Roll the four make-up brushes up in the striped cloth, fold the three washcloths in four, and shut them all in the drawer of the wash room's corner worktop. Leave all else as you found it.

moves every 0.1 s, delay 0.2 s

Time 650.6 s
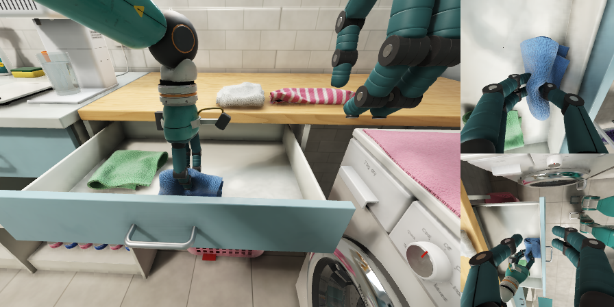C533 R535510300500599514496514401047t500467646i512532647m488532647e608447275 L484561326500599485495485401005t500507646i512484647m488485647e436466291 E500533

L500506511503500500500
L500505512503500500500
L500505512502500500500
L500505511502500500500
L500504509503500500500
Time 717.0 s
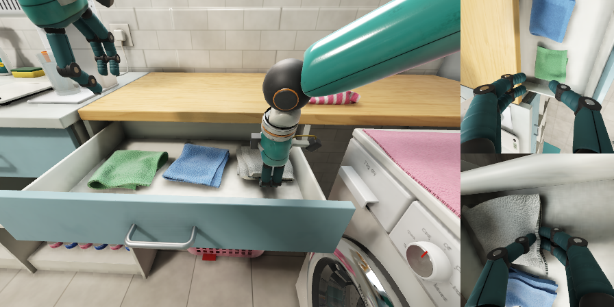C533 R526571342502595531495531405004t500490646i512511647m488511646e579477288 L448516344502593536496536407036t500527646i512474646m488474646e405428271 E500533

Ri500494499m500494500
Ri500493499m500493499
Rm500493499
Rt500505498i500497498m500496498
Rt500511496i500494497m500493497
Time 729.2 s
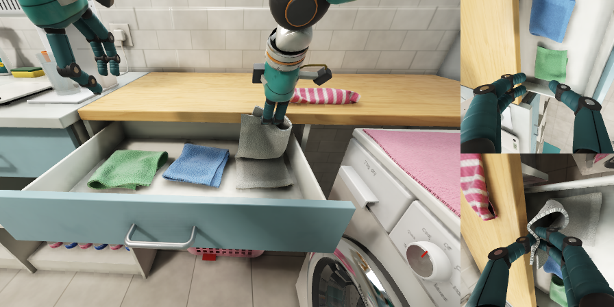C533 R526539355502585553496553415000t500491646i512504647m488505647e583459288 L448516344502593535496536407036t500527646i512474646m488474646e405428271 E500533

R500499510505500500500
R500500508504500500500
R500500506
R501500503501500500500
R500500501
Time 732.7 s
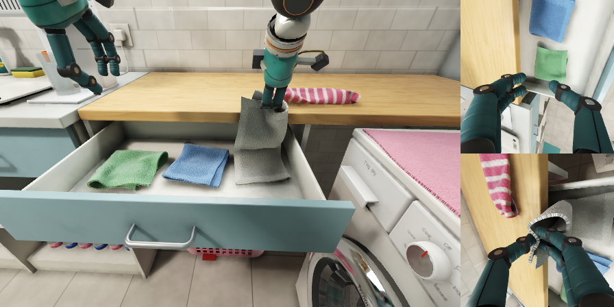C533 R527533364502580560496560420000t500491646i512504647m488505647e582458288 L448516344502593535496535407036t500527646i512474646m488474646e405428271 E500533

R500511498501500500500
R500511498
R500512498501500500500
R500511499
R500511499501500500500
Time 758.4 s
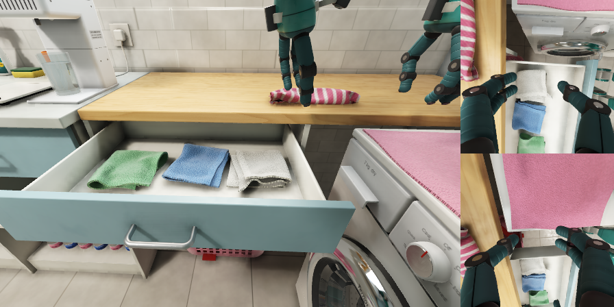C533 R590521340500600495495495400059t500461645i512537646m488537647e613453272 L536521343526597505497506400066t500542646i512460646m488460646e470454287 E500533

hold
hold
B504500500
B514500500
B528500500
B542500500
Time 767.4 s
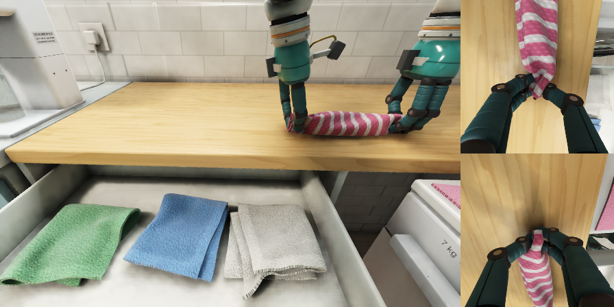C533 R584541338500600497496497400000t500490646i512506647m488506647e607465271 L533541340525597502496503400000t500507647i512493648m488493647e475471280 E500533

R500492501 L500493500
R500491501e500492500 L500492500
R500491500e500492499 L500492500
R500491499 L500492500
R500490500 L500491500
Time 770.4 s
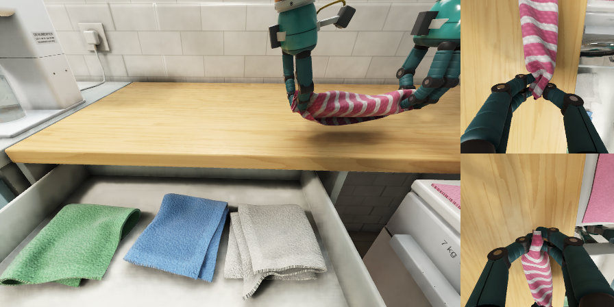C533 R584528339500600497496497400000t500490646i512506647m488506646e608459270 L534530340525597502496503400000t500507647i512493648m488493647e472464281 E500533

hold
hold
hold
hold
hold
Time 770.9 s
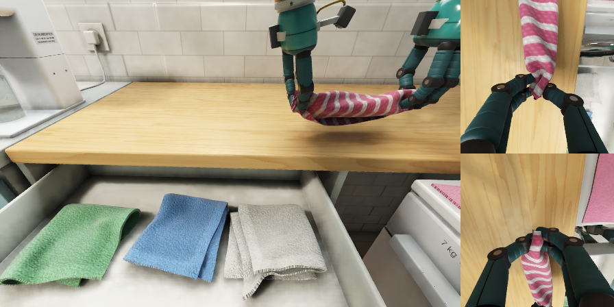C533 R584528339500600497496497400000t500490646i512506647m488505646e608459270 L534530340525597502496503400000t500507647i512493648m488493647e472464281 E500533

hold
R499499500 L499500500
R497499500 L497500500
R495499500 L494499500
R493500500 L492499500
R490499500 L490499500
R487499500 L488498500
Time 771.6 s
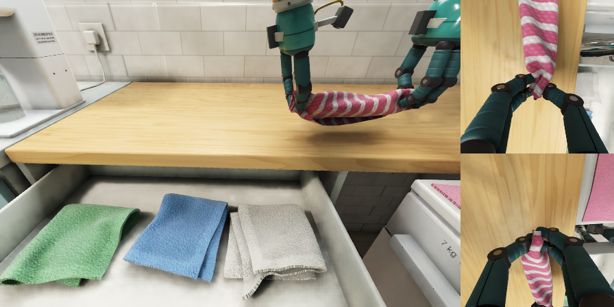C533 R582528339500600497495497400000t500490646i512506647m488505646e608458270 L532530340525597502496503400000t500507647i512493648m488493647e470463282 E500533

R484498500499500500500 L485497500499500500500
R482498500 L482498499
R480498499e491496506 L479498499
R478498499499500500500 L477498499499500500500
R475497499 L475497499
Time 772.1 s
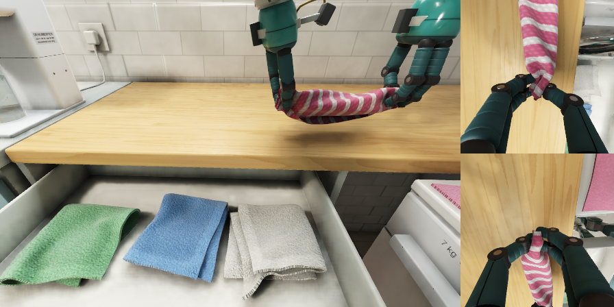C533 R575528339500600496495496400000t500490646i512506647m488505646e604459272 L525529340525597501496503400000t500507647i512493648m488493647e461459285 E500533

R474499498499500501500 L474499498499501500500
R474498499 L474498498e476490501
R474498498499500500500 L474498498499500500500e478490500
R473498498499500500500 L474497499499500500500e477493500
R474499498 L474499498
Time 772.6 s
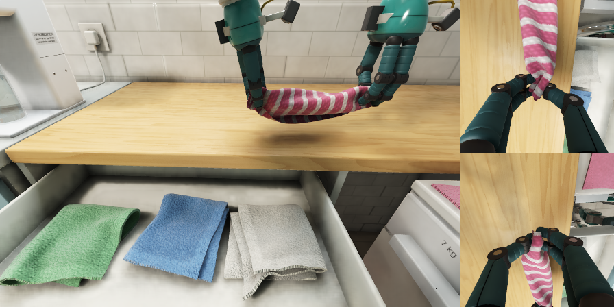C533 R562527338500600495495495400000t500490646i512506647m488505646e599458276 L511528339525597500495501400000t500507647i512493648m488493647e446454287 E500533

R474499498499500500500 L474500498498500501500
R474498498499500500500 L474498498
R474499497 L474499497499501500500
R474500497499500501500e483498507 L473500497
R474500497 L474500497499500500500
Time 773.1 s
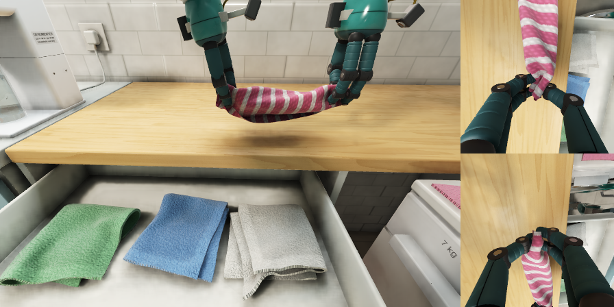C533 R547526337500600493495493400000t500490646i512506647m488505646e591458280 L497527338524597498496499400000t500507647i512493648m488493647e434451286 E500533

R475500497499500500500 L474500497
R474500496498500500500 L474500496
R474499496 L474499496499500500500
R474499495 L474499495
R474500494499500500500 L474500494499501500500e481495493
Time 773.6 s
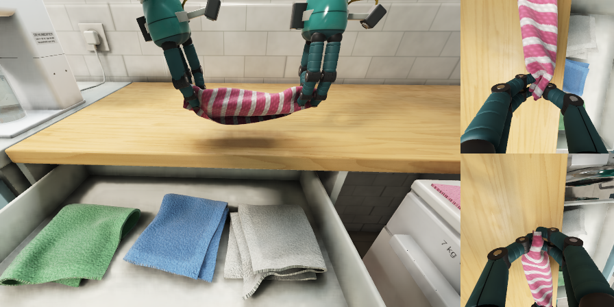C533 R533526335500600491495491401000t500490646i512506647m488505646e581458283 L482527336524597497495498400000t500507647i512493648m488493647e421450284 E500533

R474500494 L474500494
R474500493499500500500 L474500494499500500500
R474500493499500500500e482498503 L474500493
R474500493e481498502 L474500492498500501500
R475500493499500500500e482500502 L475500492
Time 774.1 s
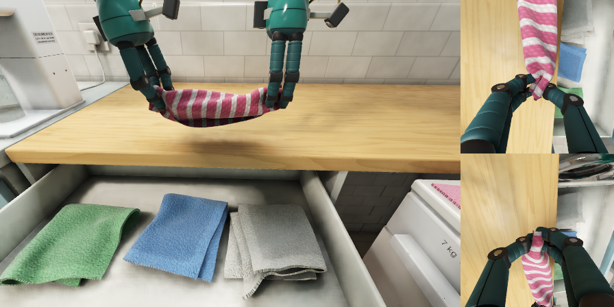C533 R518526331500599489495489401000t500490646i512506647m488505646e572459286 L468527333524597496494497400000t500507647i512493648m488493647e410448280 E500533

R476500492e483501501 L477500493
R479502493499500501500e485502501 L478502493
R482499494 L481500494499501500500
R485500494499500500500 L484501495
R486501495 L487501496
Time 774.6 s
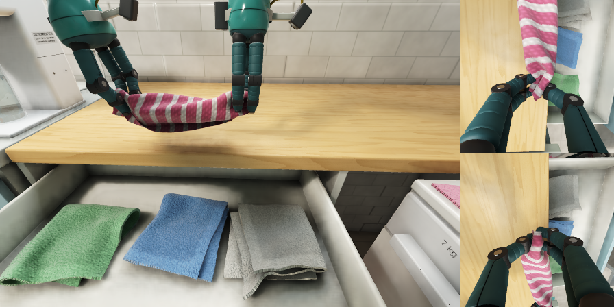C533 R505526328499599487496487401000t500490646i512506647m488505646e562459287 L455527329524597494494495400000t500507647i512493648m488493647e400447275 E500533

R489500497 L490499496
R492500498 L492500497
R495500498 L494500498
R497500499 L496500499
hold
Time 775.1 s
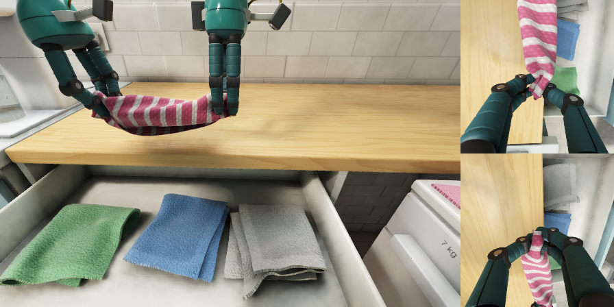C533 R498526325499599487496487401000t500490646i512506647m488505646e557460287 L448528327524597493494494400000t500507647i512493648m488493647e396447272 E500533

hold
hold
hold
B496500500
B486500500
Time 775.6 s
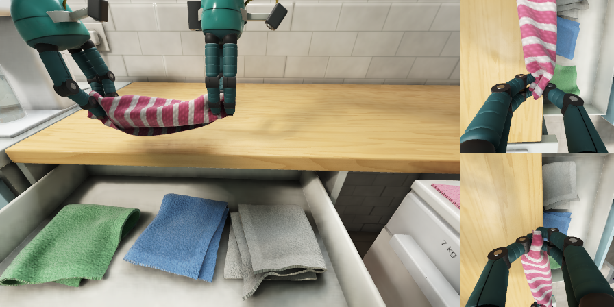C533 R497526325499599487496487401000t500490646i512506647m488505646e556460287 L447528327524597493494494400000t500507647i512493648m488493647e395447271 E500533

B472500500
B459500500
B449500500
B442500500
B441500500
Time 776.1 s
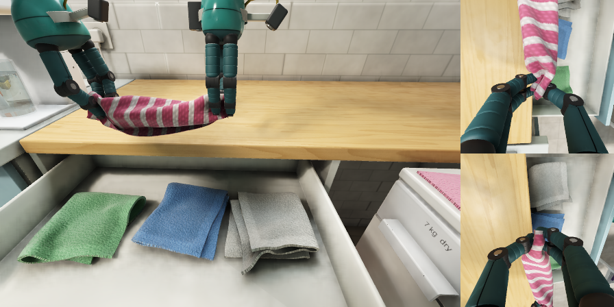C533 R497524324499599486497486401000t500490646i512506647m488505646e556457286 L446525325524597493495494400000t500507647i512493648m488493647e395445268 E500533

B443500500
B451500499
B461500499
B473500500
B487500500
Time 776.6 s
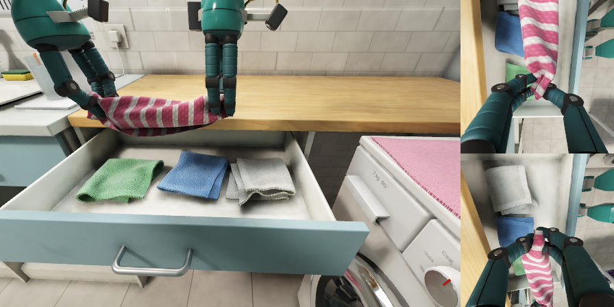C533 R499525324499599487496487401000t500490646i512506647m488505646e558459287 L449527326524597493494494400000t500507647i512493648m488493647e397447270 E500533

hold
hold
hold
hold
hold
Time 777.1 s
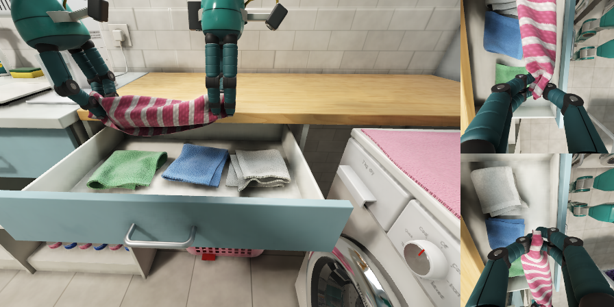C533 R502524329499599487495487401000t500490646i512506647m488505646e561457290 L452525331524597493494494400000t500507647i512493648m488493647e400445275 E500533

hold
hold
hold
hold
R500501499 L500501499
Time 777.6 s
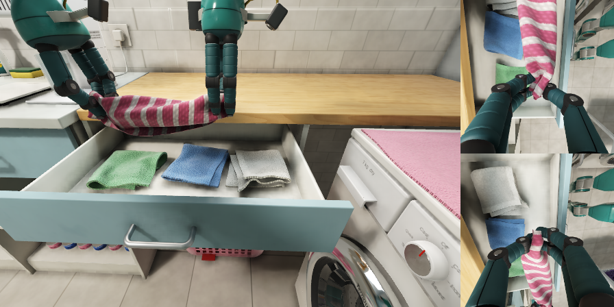C533 R502524328499599487495487401000t500490646i512506647m488505646e561457290 L452525330524597493494494400000t500507647i512493648m488493647e400445275 E500533

R500504499 L500504499
R500509499499500500500 L500509499
R500514499 L500513499499500500500
R500519498499500500500 L500518498
R500522497498500500500 L500521498499501500500
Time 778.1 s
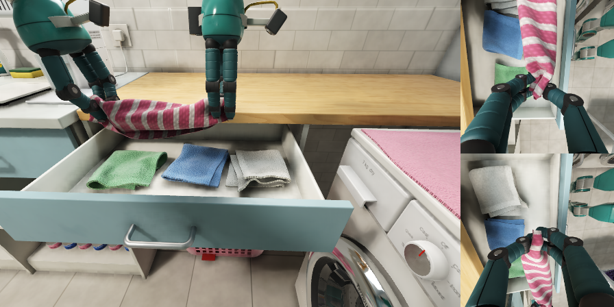C533 R502526328499599486495486401000t500490646i512506647m488505646e561458290 L452527330524597493494494400000t500507647i512493648m488493647e400446275 E500533

R500523497 L500523497
R500523498499500500500 L500523497499500500500
R500524497498500500500 L500524497498500500500
R500524497498500500500 L500524497
R500523498499500500500e495511499 L500523497499500500500
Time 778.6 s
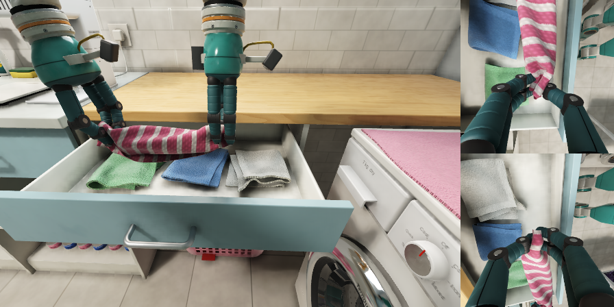C533 R502537327499599484495484401000t500490646i512506647m488505646e560466290 L452539328523597490493492401000t500507647i512493648m488493647e400452277 E500533

R500523497499500500500e495511499 L500523497499500500500
R500524497498500500500e495514498 L500523497499500500500
R500525497e494516498 L500523497499500500500
R500523497499500500500e494514497 L500522498499500500500
R501520498499500500500e494513497 L500520498
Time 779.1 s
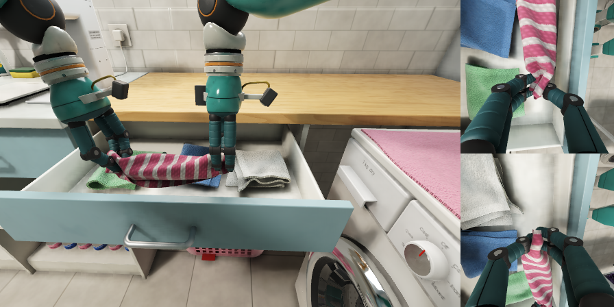C533 R502551325499598480495480402000t500490646i512506647m488505646e557474289 L452552327523596488493489401000t500507647i512493648m488493647e402460279 E500533

R500519498e494513497 L500518498499500500500
R500517499e495511498 L500515499
R500514499e496508498 L500513500
R501513499e496508498 L500513499
R501513499500500500500e496508498 L500511499
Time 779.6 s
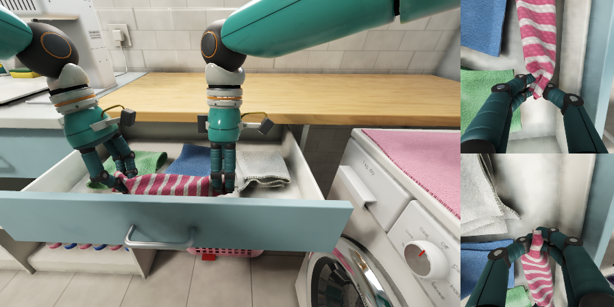C533 R502561324499598478495478403000t500491646i512506647m488505646e554481287 L452562326523596486492487401000t500507647i512493648m488493647e405467280 E500533

R500513499e495508498 L499511499
R500511499e495507498 L499510499
R500508500e497506498 L500507500
R500505500e497504499 L500505500
R500504499e498503500
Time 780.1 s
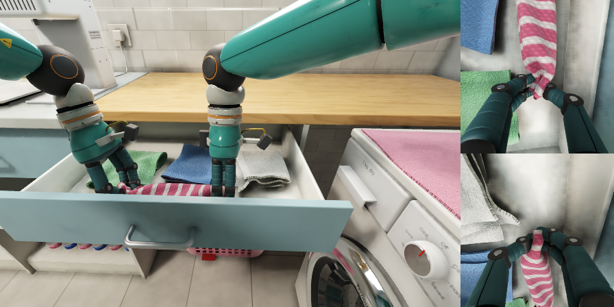C533 R502569323499598478495478403000t500491646i512506647m488505646e551485286 L451569325523596486493487401000t500507647i512493648m488493647e406471280 E500533

Rt500527484e499500500
R500500500 L500500500
hold
hold
hold
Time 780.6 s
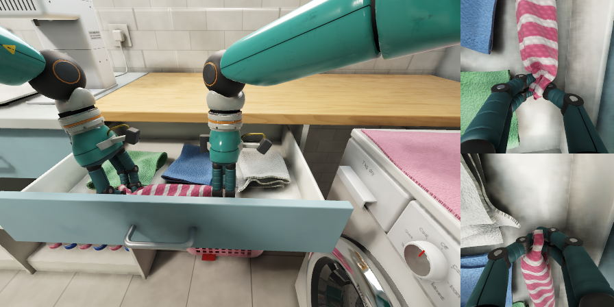C533 R502571323499598478495478402000t500491646i512506647m488505646e551486285 L452570325523596486493487401000t500507647i512493648m488493647e406472281 E500533

hold
hold
Rt500526485i500480489m500482490 Lt500485493i500511495m500510495
Rt500512492i500493495m500494496 Lt500497497i500501498m500500498
Rt500490498i500513499m500514500 Lt500516499i500484499m500484500
Rt500478500i500522500m500522501 Lt500523499i500479499m500478500
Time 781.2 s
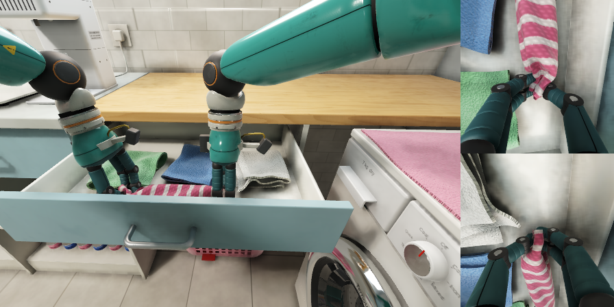C533 R502571323499598478495478402000t500491646i512506647m488505646e551486286 L452570325523596486493487401000t500507647i512493648m488493647e406472281 E500533

Rt500476501i500525501m500526501 Lt500525500i500476500m500477500
Rt500484501i500517500m500517500 Lt500515500i500485500m500486500
Ri500507500m500508500 Lt500506500i500493500
R500501500499500500500t500495501m500502500 Lm500498500
Rt500495501
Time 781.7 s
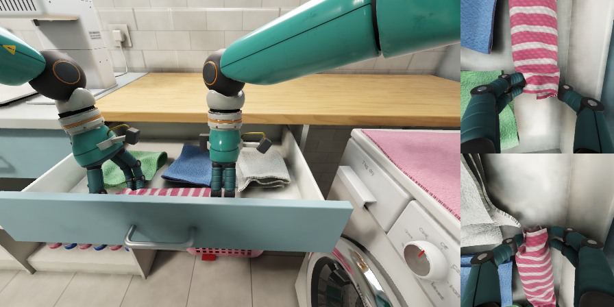C533 R502571323499598478495478402044t500470645i512531647m488530647e551486286 L451570325523596486493487401047t500533646i512469647m488469647e406472281 E500533

hold
Rt500495501
Rt500495501
hold
Rt500494501 Lt500500499
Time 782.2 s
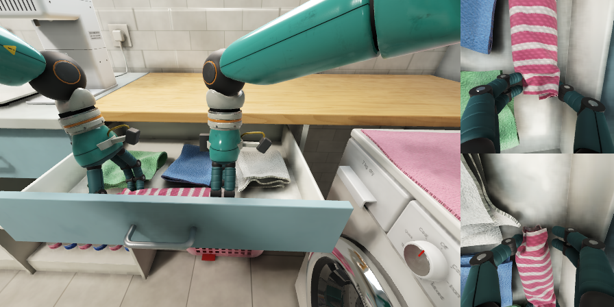C533 R502570323499598478495478403045t500469645i512532647m488531647e550486286 L451570325523596486493487401048t500533646i512468647m488468647e406472281 E500533

hold
hold
Lt500501500
Rt500494501
hold
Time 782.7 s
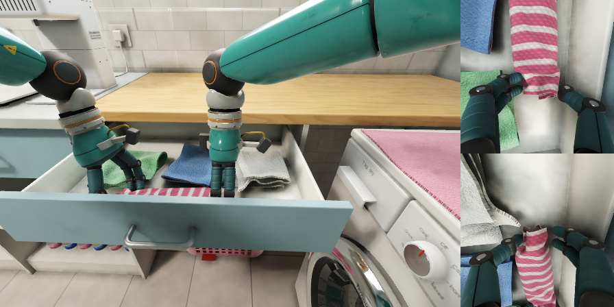C533 R502570323499598478495478403046t500468645i512532647m488531647e550486286 L452570325523596486493487401047t500532645i512468647m488468647e406472281 E500533

Lt500501500
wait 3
R502501500 L499500500t500501501
R503499501 L496499500
R504497501 L494498500
R504495501 L492497499
R505493501t500503500 L491495499
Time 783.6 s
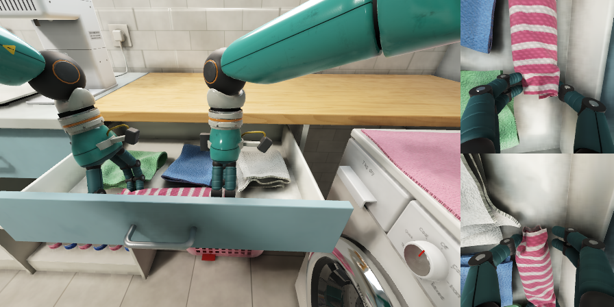C533 R502570323499598478495478403049t500465646i512532647m488531647e551486286 L451570325523596486493487401049t500534646i512468647m488468647e406472280 E500533

R506491501t500504500 L491493499t500499500
R506489500t500504500 L492491499
R506487501 L493489500e495489498
R506485501t500502499 L494486500
R506482501 L496482499
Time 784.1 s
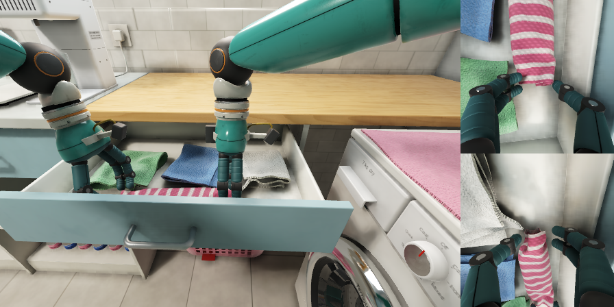C533 R505566324499597478496478403049t500466646i512531647m488531647e555483287 L447568325523596486493487401049t500534646i512468647m488468647e402469278 E500533

R506478501 L497477499
R506476500 L498473500
R507473500 L499471500
R507471500e513479503 L501469499
R506471500e511479502 L501470499
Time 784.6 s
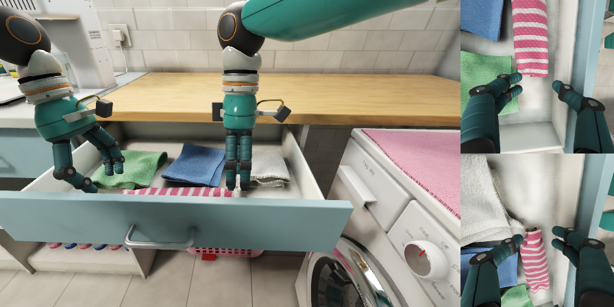C533 R508555324499598478495478403046t500468645i512531647m488531647e562476289 L444556324523596486493488401048t500533646i512468647m488468647e399461276 E500533

R505475500e509484501 L500474499
R504480500500500500500e507488500 L500478500
R502488500 L500487501
R501493500 L501493500
hold
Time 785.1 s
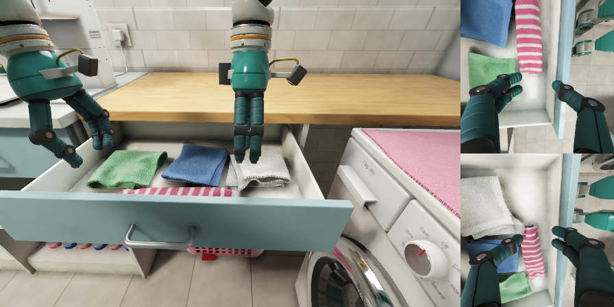C533 R512540324499598478495478403046t500468645i512531647m488531647e568467290 L444540324523596486493488401048t500533646i512468647m488468647e396453274 E500533

hold
hold
R501500500t500491500i500508500m500508500 Lt500494500i500505500m500505500
R502499500t500483500i500516500m500517500 L502500498500498500500
R503499499t500484500i500515500 L505500494501494499500t500494500i500505500m500505500
R504499498501500500500 L507500490502490499500t500494500i500505500m500506500
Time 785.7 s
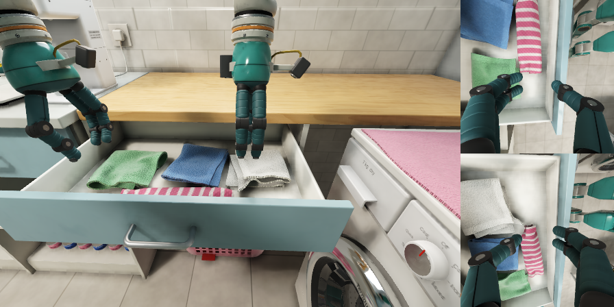C533 R512539324499598478495478403054t500464645i512535647m488535647e569466290 L445539324523596486493487401043t500530646i512470647m488470647e396452274 E500533

R507498497 L508499487502486498500t500494500i500505500m500506500
R510496496501500500500 L510499485502484498500t500494500i500505500m500506500e491489489
R513495494502500500500 L511500484502483498500t500493500i500505500m500506500e493488490
R515494493502500500500 L512500484502483498500t500494500i500505500m500506500
R517494493502500500500 L513501483502483498500t500494500i500505500m500506500
